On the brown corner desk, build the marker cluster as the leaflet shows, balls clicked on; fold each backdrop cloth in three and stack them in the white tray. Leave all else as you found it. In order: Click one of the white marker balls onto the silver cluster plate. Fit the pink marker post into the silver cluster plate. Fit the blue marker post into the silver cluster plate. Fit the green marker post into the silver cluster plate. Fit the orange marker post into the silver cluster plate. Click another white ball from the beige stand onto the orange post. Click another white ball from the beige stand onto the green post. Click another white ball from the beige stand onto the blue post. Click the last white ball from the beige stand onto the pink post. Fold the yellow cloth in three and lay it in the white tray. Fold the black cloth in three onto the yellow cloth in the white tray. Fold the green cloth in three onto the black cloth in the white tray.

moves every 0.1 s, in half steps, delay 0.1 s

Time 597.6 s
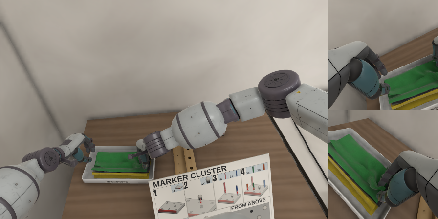C541 R465717409488599491469505595010t522542653i530572655m506571655e585614392 L412693406522594524497526403022t521463653i530420654m506421654e392610261

Rt500505500i500493499m500495500
Rt500506500i500493499m500495500
Rt500502500i500496499m500495500
Rt501510497i499491497m500498499
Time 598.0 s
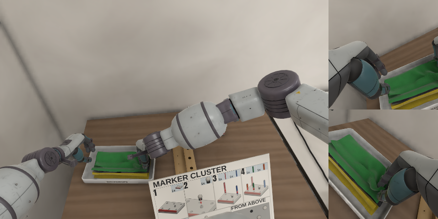C541 R464717409488599491469505595005t520541654i531570656m506564655e584614392 L412693406522594524497526403022t521463653i530420654m506421654e392610261

Rt503520494i499484495m500495498
Rt504529490i499479492m501494496
Ri499483493m501494497
Ri498483493
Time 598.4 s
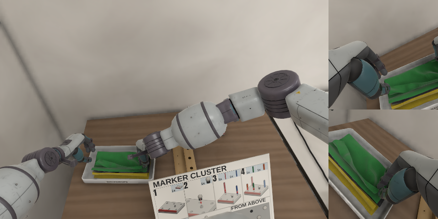C541 R464717409488599491469505595000t520549652i532565655m506560653e584614392 L412693406522594524497526403022t521463653i530420654m506421654e392610261

hold
hold
Rt504521492
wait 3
L507502504496502502500i500499500
L515506506488504505500t500501500m500499500
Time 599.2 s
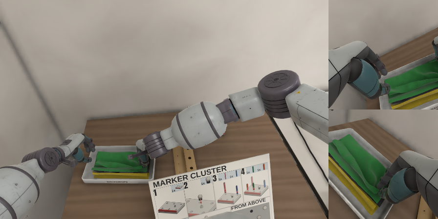C541 R464717409488599491469505595000t519550652i531565655m507560653e584614392 L412693406522594524497526403022t521463653i530420654m506421654e392610261

L523510511480506507500
L529512514476506509500e505500547
L532514517472508512500t500501500e507500555
L532512517472508512500t500501500i500499500m500499500
